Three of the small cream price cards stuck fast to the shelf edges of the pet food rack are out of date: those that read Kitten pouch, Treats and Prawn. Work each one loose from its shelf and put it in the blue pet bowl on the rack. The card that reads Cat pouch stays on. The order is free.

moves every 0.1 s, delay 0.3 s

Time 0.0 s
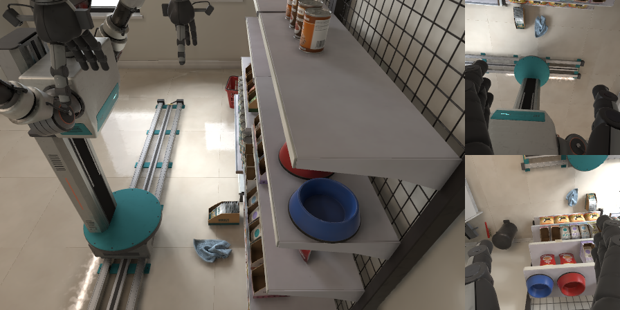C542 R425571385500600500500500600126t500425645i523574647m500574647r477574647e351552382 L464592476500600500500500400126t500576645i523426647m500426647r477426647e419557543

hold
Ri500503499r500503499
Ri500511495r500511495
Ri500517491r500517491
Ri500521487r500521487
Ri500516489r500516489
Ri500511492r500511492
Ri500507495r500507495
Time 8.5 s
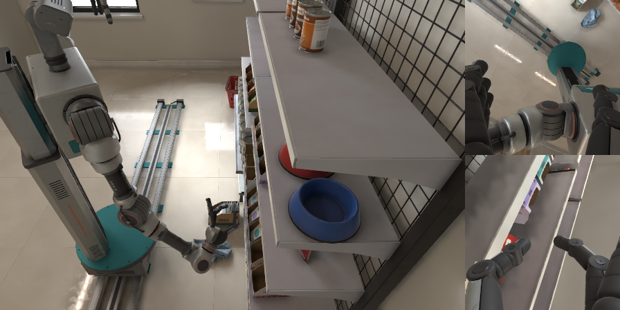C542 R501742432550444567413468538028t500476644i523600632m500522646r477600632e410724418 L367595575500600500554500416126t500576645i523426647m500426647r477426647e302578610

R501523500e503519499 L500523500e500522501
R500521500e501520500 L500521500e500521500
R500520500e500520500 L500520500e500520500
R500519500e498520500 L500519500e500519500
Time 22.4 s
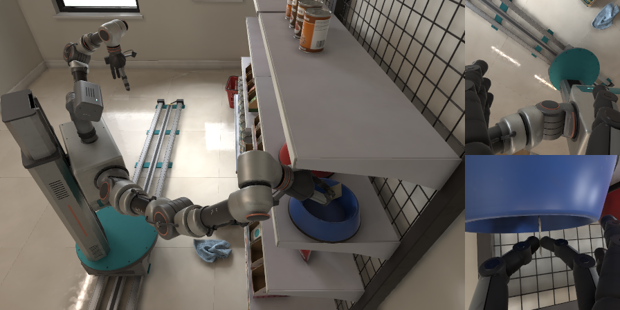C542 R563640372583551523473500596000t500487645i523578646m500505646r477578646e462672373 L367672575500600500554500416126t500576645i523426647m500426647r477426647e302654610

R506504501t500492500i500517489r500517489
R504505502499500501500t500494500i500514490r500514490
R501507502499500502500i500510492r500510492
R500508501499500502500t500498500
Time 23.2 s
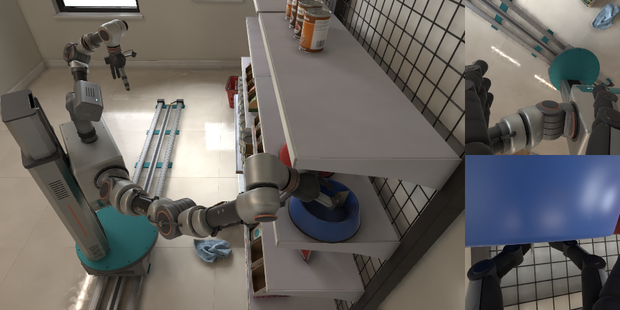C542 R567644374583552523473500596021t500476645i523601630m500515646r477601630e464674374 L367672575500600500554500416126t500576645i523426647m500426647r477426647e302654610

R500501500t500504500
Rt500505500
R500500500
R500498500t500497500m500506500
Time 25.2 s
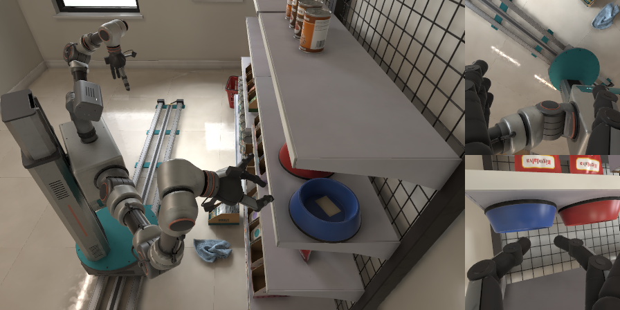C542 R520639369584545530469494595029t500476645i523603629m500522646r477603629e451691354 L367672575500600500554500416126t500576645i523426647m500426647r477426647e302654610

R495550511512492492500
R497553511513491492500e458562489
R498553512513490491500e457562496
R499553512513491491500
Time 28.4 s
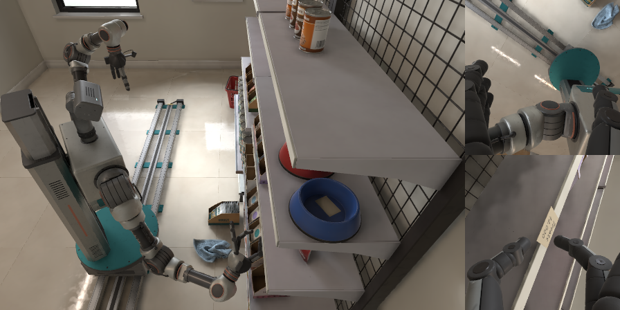C542 R526742403555446564416464542029t500476645i523603629m500522646r477603629e424795406 L367672575500600500554500416126t500576645i523426647m500426647r477426647e302654610

R501491505t500505500m500496500
R500493504t500505500m500496500
R500496502t500505500m500496500
R500498501t500505500m500496500
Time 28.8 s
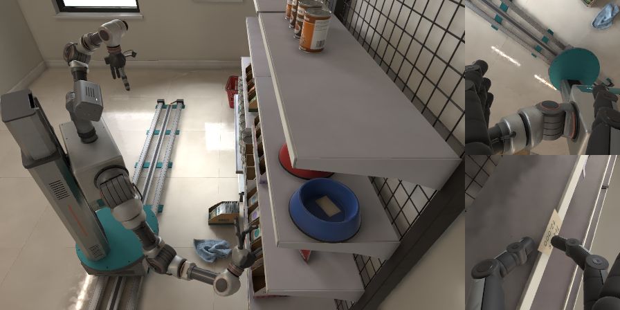C542 R529739406555446564417464542019t500481645i523603629m500518646r477603629e427794407 L367672575500600500554500416126t500576645i523426647m500426647r477426647e302654610

Rt500505500m500496500
Rt500499500m500496500
Rt500499500m500496500
Rm500495500
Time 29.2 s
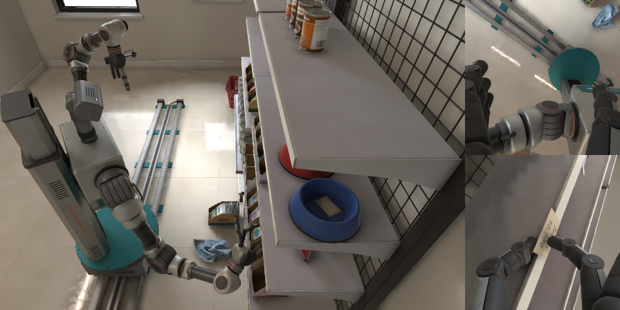C542 R529737407555446564417464542009t500486645i523603629m500513646r477603629e427794407 L367672575500600500554500416126t500576645i523426647m500426647r477426647e302654610

Rt500503499m500499499
Rt500507498i500498501m500493497r500498501
Rt500511496i500495504m500488494r500495504
Rt500509496i500494505m500489495r500494505
Rt500506497i500494505m500492496r500494505
Rt500507497i500494505m500489495r500494505
Rt500509496i500493505m500487494r500493505
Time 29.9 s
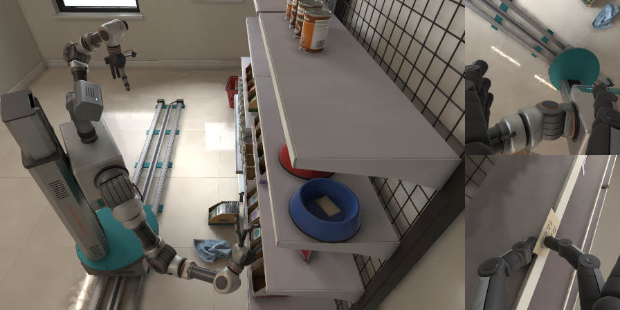C542 R529737407555446564417464542004t500487645i523600631m500509646r477600631e427794407 L367672575500600500554500416126t500576645i523426647m500426647r477426647e302654610

R499500500t500506498i500493504m500492497r500493504
R498501500t500508497i500493504m500490496r500493504
R498501500t500509496i500493504m500488494r500493504
R497502500t500507497i500493504m500494497r500493504
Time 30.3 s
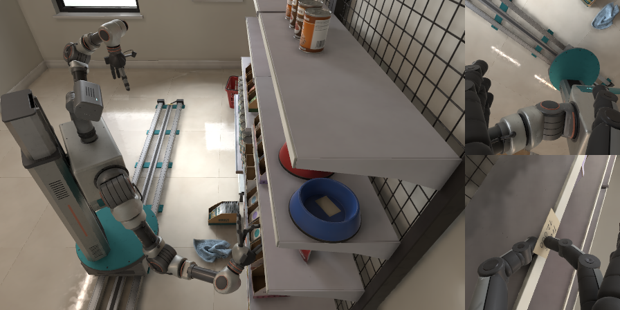C542 R529737407555446564417464542004t500487645i523593637m500509646r477593637e427794407 L367672575500600500554500416126t500576645i523426647m500426647r477426647e302654610

R496502499i500493504m500495498r500493504
R494502499i500494503m500495498r500494503e496502503
R491502499m500494498e494503503
R485502497t500505498m500493497e489504501
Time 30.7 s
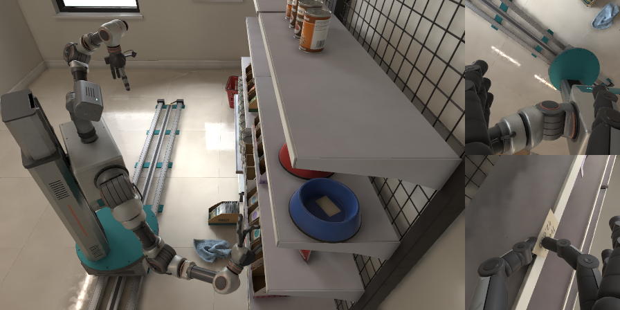C542 R529738407555446564417464542001t500488644i523585641m500507645r477585641e426794407 L367672575500600500554500416126t500576645i523426647m500426647r477426647e302654610

R481502496t500504499i500498501m500495498r500498500e485505500
R484502497e487504500
R489500497i500499500m500495498e492502500
R494500498
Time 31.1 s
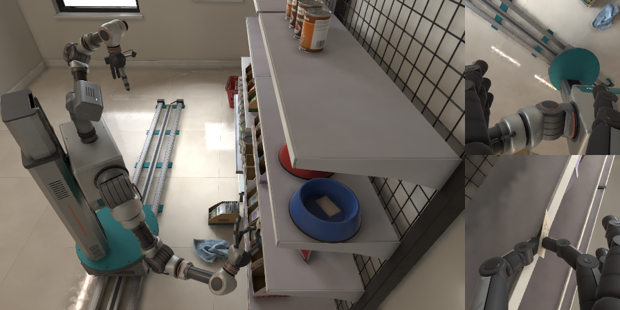C542 R524739406555446564417464542000t500491643i523579645m500506645r477579645e423796408 L367672575500600500554500416126t500576645i523426647m500426647r477426647e302654610

Rm500494498
hold
hold
R499492498498501501500t500504499
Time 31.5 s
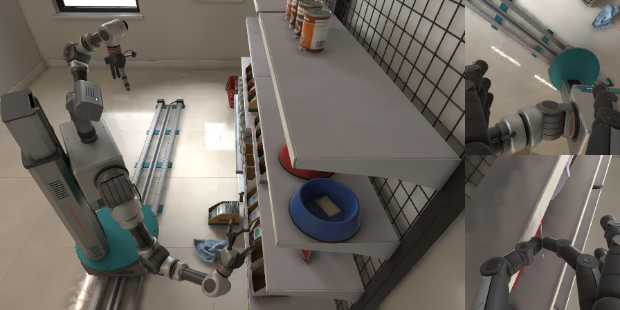C542 R519739405555447564417464542000t500491643i523577645m500506645r477577645e419797408 L367672575500600500554500416126t500576645i523426647m500426647r477426647e302654610

R497482494495502503500
R494469489492504506500
R492458485489506508500
R490450483487507509500m500493497e494478444
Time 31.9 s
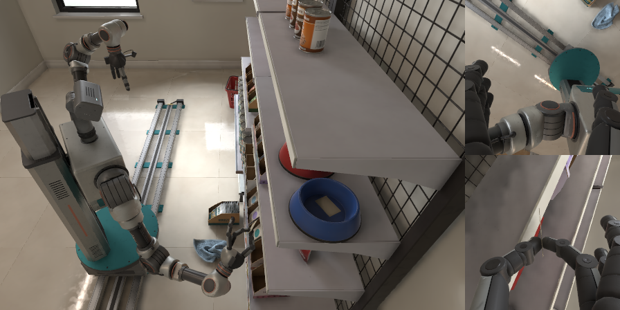C542 R519738404556448564417464543000t500491644i523577645m500506645r477577645e419797407 L367672575500600500554500416126t500576645i523426647m500426647r477426647e302654610

R490448483487507509500
R491447483487507509500
R491447483487507510500
R491447483487507510500
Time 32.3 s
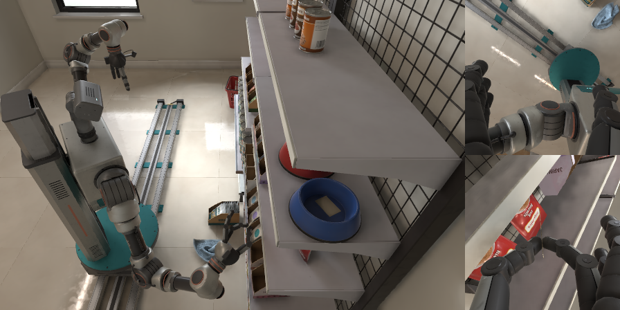C542 R516721398566465566425463555000t500492644i523577645m500506645r477577645e416790387 L367672575500600500554500416126t500576645i523426647m500426647r477426647e302654610

R492447483487507509500e507442451
R495446483487507509500
R497446483487507510500
R498447483487507510500t500505498m500492497
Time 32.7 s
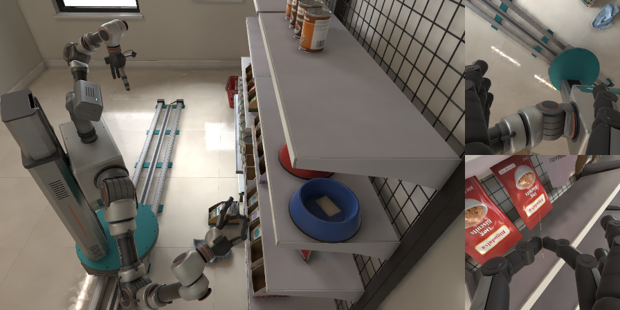C542 R512698390576489563437466570000t500492644i523577645m500506645r477577645e415769359 L367672575500600500554500416126t500576645i523426647m500426647r477426647e302654610

R499447483487508509500t500506497m500489495
R500447483486508509500t500508497m500487494
R501446483486508510500t500509496m500485493
R502447483487508510500t500510495m500484491
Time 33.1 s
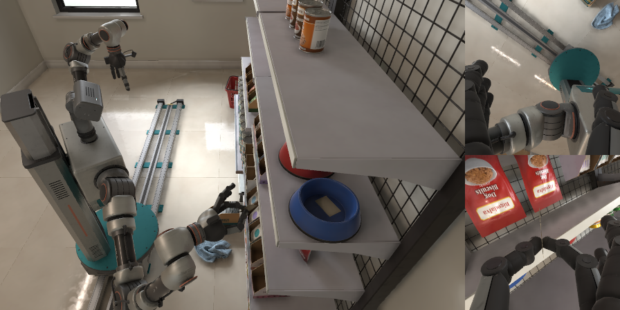C542 R511678384582510557448472580000t500492644i523577645m500506645r477577645e424741344 L367672575500600500554500416126t500576645i523426647m500426647r477426647e302654610

R504451484488508509500t500512494m500482490
R512459487489507507500
R522467489491505506500m500482490
R533477491494504504500
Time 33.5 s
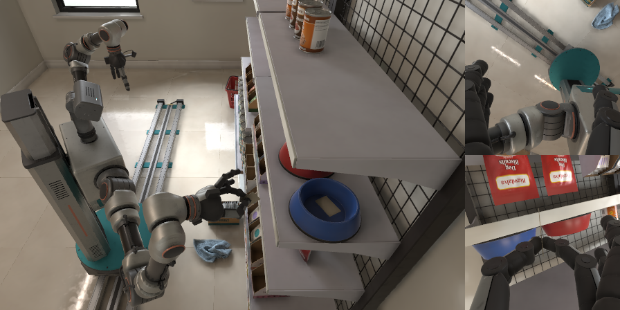C542 R511652375584534542461485591000t500492644i523577645m500505645r477577645e440712345 L367672575500600500554500416126t500576645i523426647m500426647r477426647e302654610

R540483493495504503500
R543486493496503502500
R543486494496503501500
R541487494496503501500e511469524
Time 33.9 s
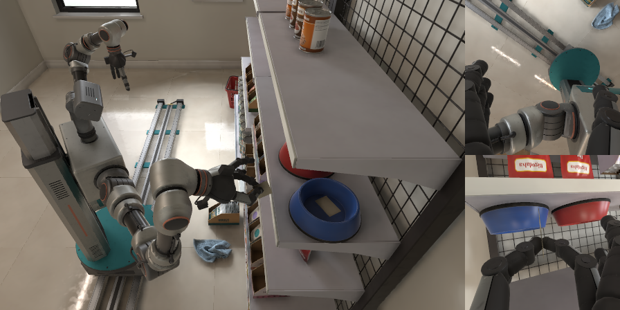C542 R520637371583547531468493595000t500492644i523577645m500505645r477577645e451690354 L367672575500600500554500416126t500576645i523426647m500426647r477426647e302654610

R538488494497503501500e509468525
R529492495497502501500e505474520
R518495494
R509498495
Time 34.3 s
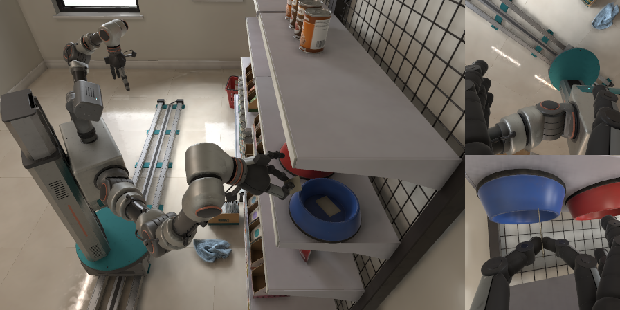C542 R538630369582552526471497596000t500492644i523577645m500505645r477577645e456675364 L367672575500600500554500416126t500576645i523426647m500426647r477426647e302654610

Rt500509496m500484492
Rt500505498m500491496r500500501
Rt500504499m500493497
hold
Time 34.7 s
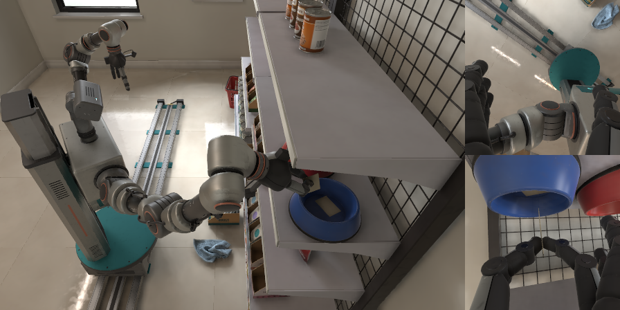C542 R547628368581553524472499596000t500492644i523577645m500505645r477577645e457666371 L367672575500600500554500416126t500576645i523426647m500426647r477426647e302654610

hold
R504502500
R508505501
R513510503
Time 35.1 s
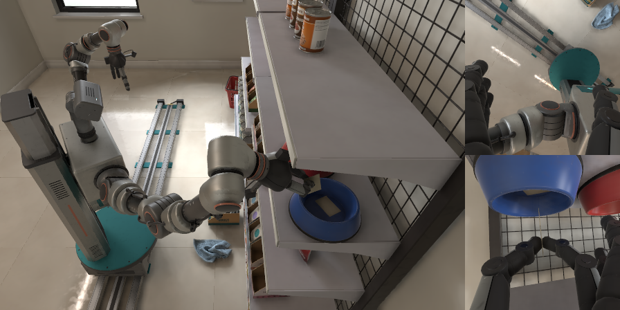C542 R547628368582553523473500596000t500492644i523577645m500505646r477577646e457666371 L367672575500600500554500416126t500576645i523426647m500426647r477426647e302654610

R518513504
R519515505
R518515505
R516513504
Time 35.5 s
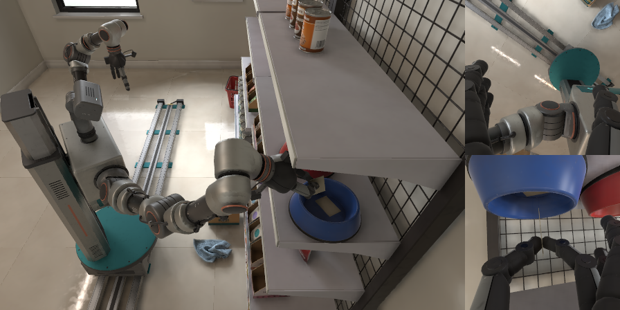C542 R552631369582553523473500596000t500492644i523577645m500506646r477577646e458667371 L367672575500600500554500416126t500576645i523426647m500426647r477426647e302654610

R513511503t500504498m500494497
R510509502500500499500t500501499m500498499
R509507502t500499500m500501500
R509504502500500498500t500498500m500501500
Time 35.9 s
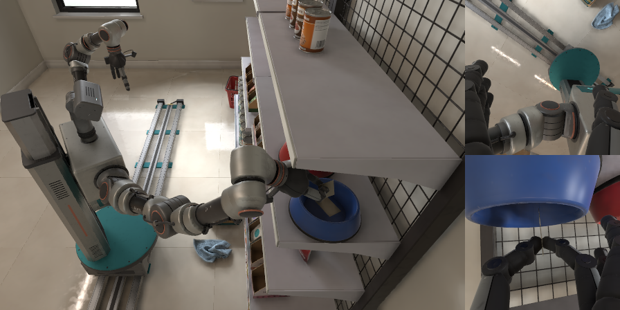C542 R559637371582553523473500596000t500492644i523577645m500506646r477577646e461670372 L367672575500600500554500416126t500576645i523426647m500426647r477426647e302654610

R509502503t500498500m500502500
R508501502501500498500t500497500m500502500
R508501502501500498500t500494500i500505498m500506500r500505498
R508503502t500492500i500515492m500507500r500514492
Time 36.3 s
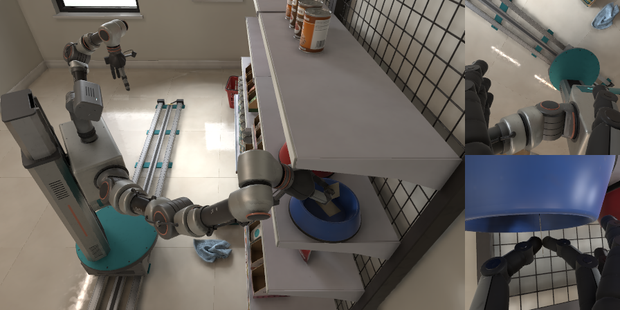C542 R564639372583551523473500596000t500490644i523577645m500507646r477577646e462672373 L367672575500600500554500416126t500576645i523426647m500426647r477426647e302654610

R507504503t500492501i500517491m500506501r500517489
R504505502t500493501i500515490r500516489
R502506501500500501500i500511492r500512492
R501507500500500502500t500497500i500508494m500501500r500507495
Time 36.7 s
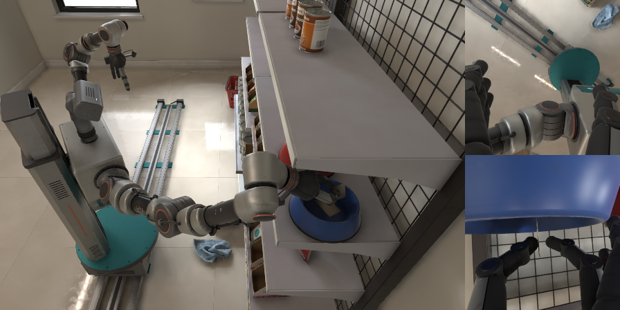C542 R567640373584550523473500596011t500484644i523587641m500513646r477585641e463672374 L367672575500600500554500416126t500576645i523426647m500426647r477426647e302654610

R500507501499500502500r500505496
R500506501499500502500i500502498
R500504501t500501500i500502498
R500502500500500501500
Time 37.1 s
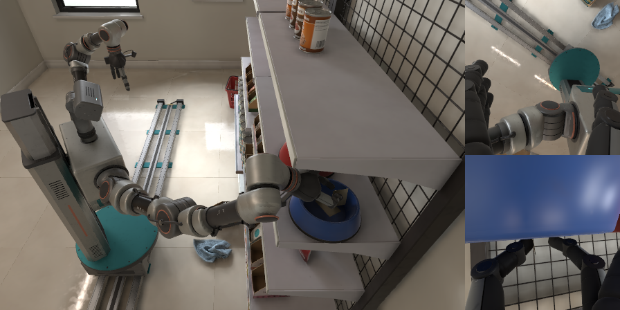C542 R568643374583551523473500596018t500479645i523601631m500515647r477600632e464673374 L367672575500600500554500416126t500576645i523426647m500426647r477426647e302654610

Rt500502500i500503497
R500500500t500502500
Rt500502500
Ri500504497
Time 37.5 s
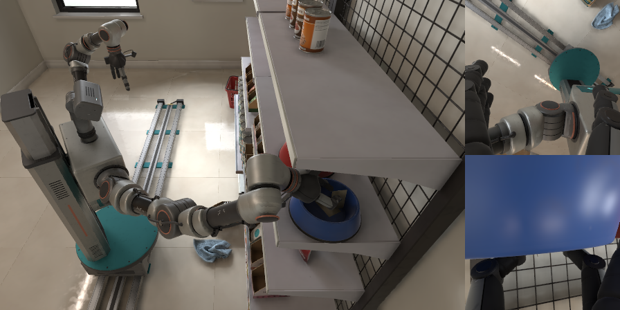C542 R568645374582553523473500596018t500480645i523600631m500516647r477602630e464673374 L367672575500600500554500416126t500576645i523426647m500426647r477426647e302654610

hold
Rt500501500i500502498
hold
R500501500
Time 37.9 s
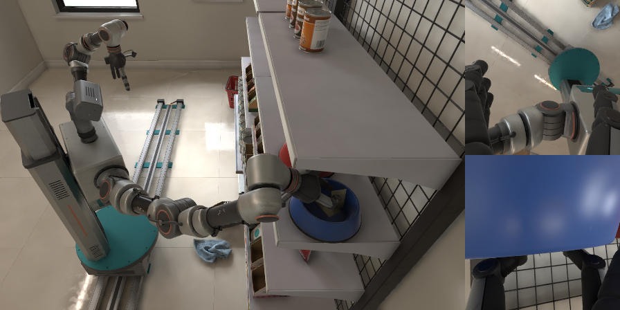C542 R568645374582553523473500596016t500482645i523602630m500516647r477602630e464673374 L367672575500600500554500416126t500576645i523426647m500426647r477426647e302654610

R500502501
R500503501
R500503501
R500503501
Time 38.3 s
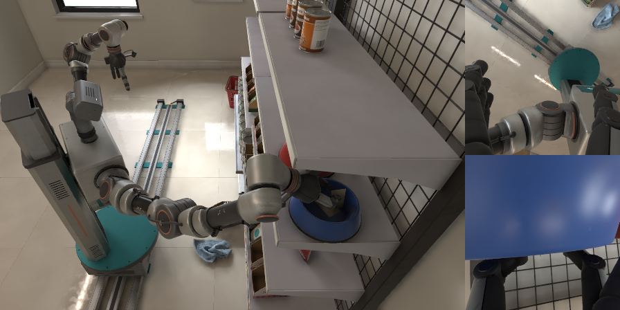C542 R568645374582553523473500596015t500482645i523603629m500516647r477602630e464673374 L367672575500600500554500416126t500576645i523426647m500426647r477426647e302654610

Rt500497500m500503500
R500502500t500490500m500509500
Rt500488500
R500501499t500489500
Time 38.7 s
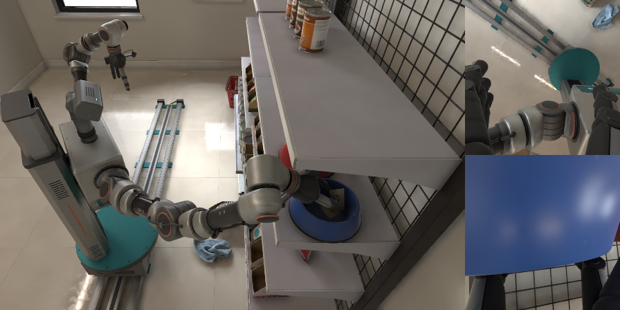C542 R568646375582553523473500596015t500482645i523603629m500516647r477602630e464675373 L367672575500600500554500416126t500576645i523426647m500426647r477426647e302654610

Rt500495500
Rt500500501
Rt500502500m500502500
hold
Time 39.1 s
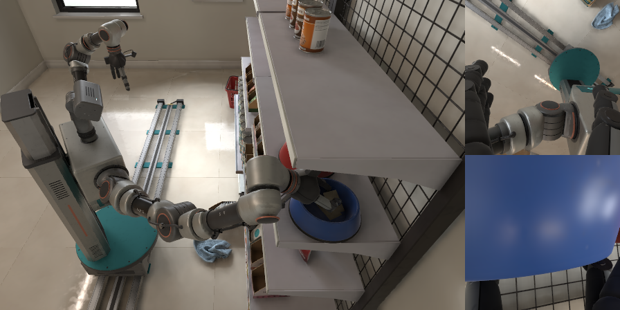C542 R568647374582553523473500596033t500472645i523603629m500523646r477602630e464676372 L367672575500600500554500416126t500576645i523426647m500426647r477426647e302654610

Rt500502500m500503501
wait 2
Rm500502500
R500499500
R499497500
R498494499500500499500e500499502
R497490498501500497500e501500501
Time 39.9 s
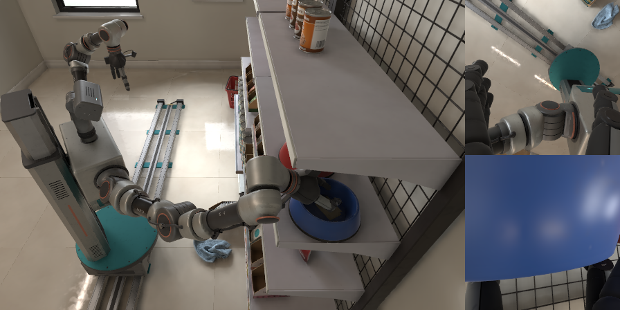C542 R568646374582553523473500596033t500474645i523603629m500525647r477602630e464676372 L367672575500600500554500416126t500576645i523426647m500426647r477426647e302654610

R496487498501500497500m500499500
R495485497501500497500
R495484497500500497500
R496488498500500498500m500499500
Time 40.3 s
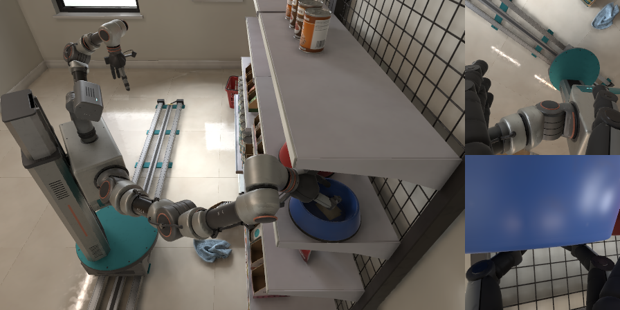C542 R567644374583551523473500596034t500474645i523603629m500526647r477602630e464675373 L367672575500600500554500416126t500576645i523426647m500426647r477426647e302654610

R498493499500500498500
R499497499
hold
hold
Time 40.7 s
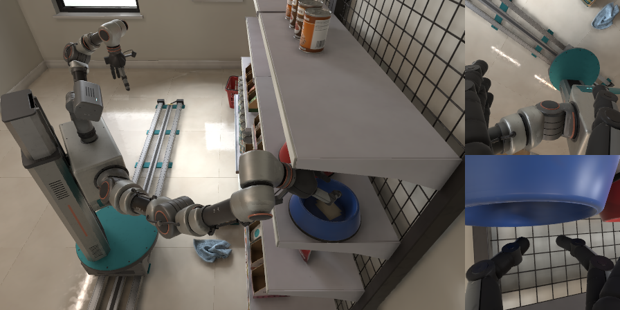C542 R565637373585548524473500596033t500474645i523603629m500525647r477602630e463672374 L367672575500600500554500416126t500576645i523426647m500426647r477426647e302654610

hold
R493498498500501501500t500502499m500496499
R483497496500500502500t500506498i500497503m500491497r500497502
R470494493500500503500t500502499i500499500m500497499r500500499
R460493491499500504500t500505499i500497503m500493498r500498502
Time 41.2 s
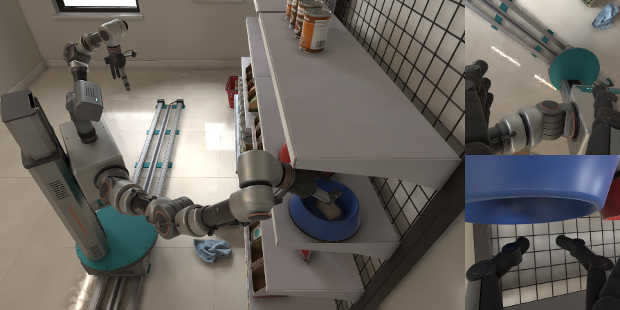C542 R565637373585547524473500596033t500474645i523603629m500525647r477602630e462672373 L367672575500600500554500416126t500576645i523426647m500426647r477426647e302654610

R454496496500499503500t500499501i500501499m500504502r500503498e490514482
R451500502502498502500i500504497e490521480
R451505509503498500500i500503497r500501499e489525478
R450508515503498499500m500502500e488530479
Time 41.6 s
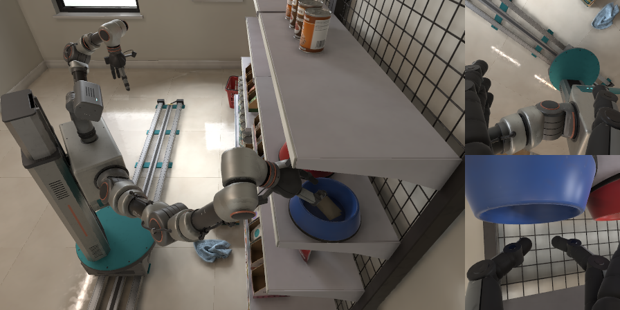C542 R553635370583550523474500596023t500477644i523600632m500519645r477601630e459674368 L367672575500600500554500416126t500576645i523426647m500426647r477426647e302654610

R450510519504497498500e488529481
R453512520505496498500
R459515522506495497500
R468519526507495496500
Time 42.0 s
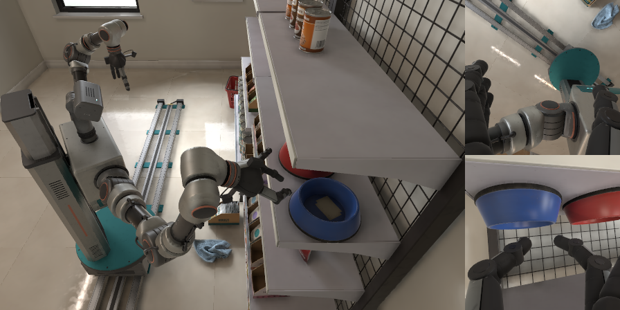C542 R531636373583549526472497596028t500477645i523602629m500522647r477602629e454686358 L367672575500600500554500416126t500576645i523426647m500426647r477426647e302654610

R481526531509494495500
R491532536510492494500
R496535539511492493500
R498536540512492492500e469539486
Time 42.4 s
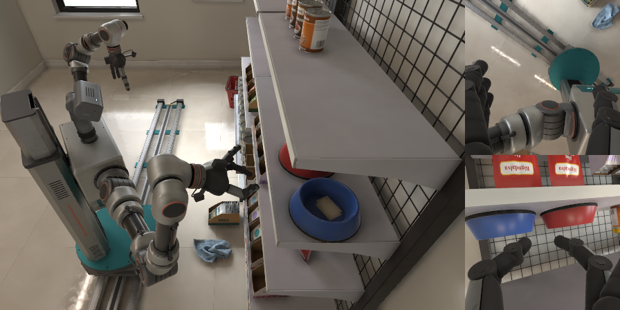C542 R513642383585541533467491594028t500477645i523602629m500523646r477603629e448699350 L367672575500600500554500416126t500576645i523426647m500426647r477426647e302654610

R499537540513491492500e465538487
R499537540512491491500
R500537540512492491500
R500537540512492492500
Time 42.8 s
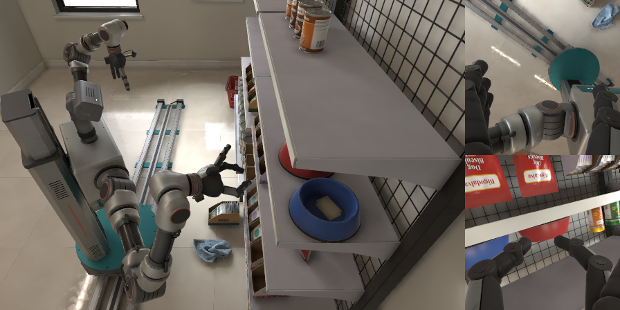C542 R510657399585526547457481588028t500477645i523602629m500523646r477603629e437716344 L367672575500600500554500416126t500576645i523426647m500426647r477426647e302654610

R500537540512492492500
R500537540512492491500
R500537540512492491500
R499537540512492491500e491516503
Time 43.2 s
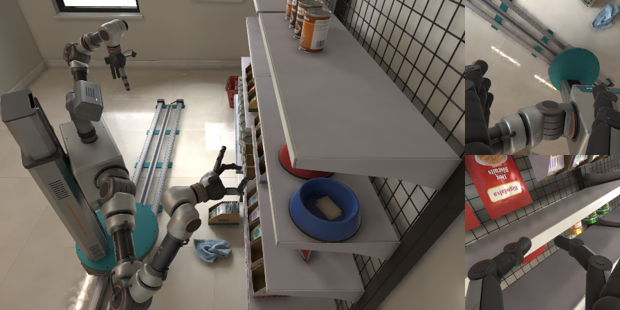C542 R510672417581506559445472579028t500477645i523602629m500523646r477603629e425730341 L367672575500600500554500416126t500576645i523426647m500426647r477426647e302654610

R500537540511493492500
R500537540509494494500
R499536540507495495500
R499536541506496495500
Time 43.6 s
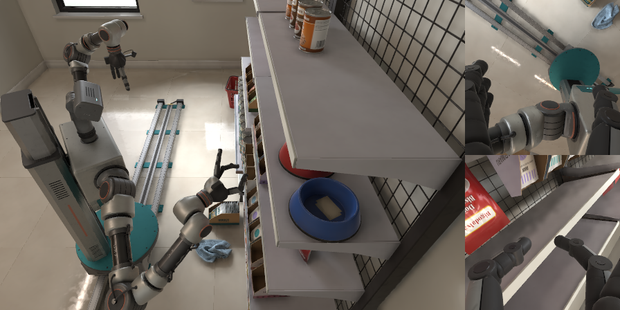C542 R509688435573485566433467566028t500477645i523602629m500523646r477603629e420739342 L367672575500600500554500416126t500576645i523426647m500426647r477426647e302654610

R500536541506496496500
R500536541505496496500
R500536540505496496500
R500536540505496497500
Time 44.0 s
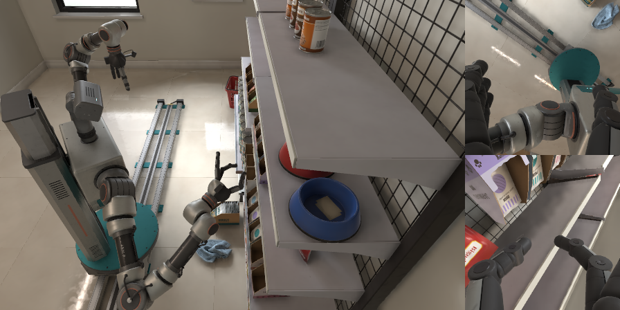C542 R509704452566470568426466557028t500477645i523602629m500523646r477603629e424754351 L367672575500600500554500416126t500576645i523426647m500426647r477426647e302654610

R500537540505497497500
R500537540505497496500e508523530
R500536540505496496500e510519529
R500536540505496496500e513515528
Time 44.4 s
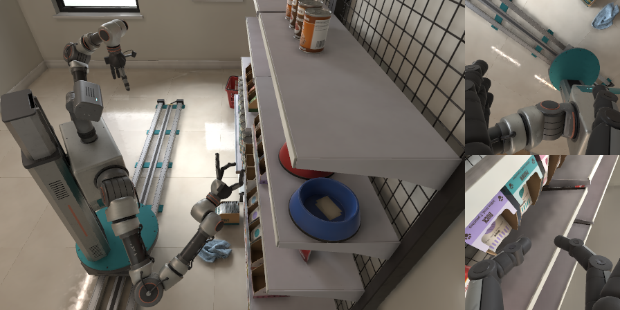C542 R508719470560460569420465550028t500477645i523602629m500523646r477603629e429770365 L367672575500600500554500416126t500576645i523426647m500426647r477426647e302654610

R500535538505496497500e514511527
R499531535504497497500e515508525
R499523527503497497500e514504519
R500516517e510502513
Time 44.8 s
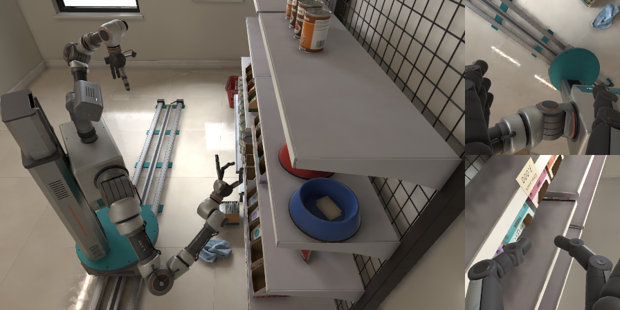C542 R508735488554450568416467543028t500477645i523602629m500523646r477603629e433779379 L367672575500600500554500416126t500576645i523426647m500426647r477426647e302654610

R500508508
R500502502500500500500
hold
hold
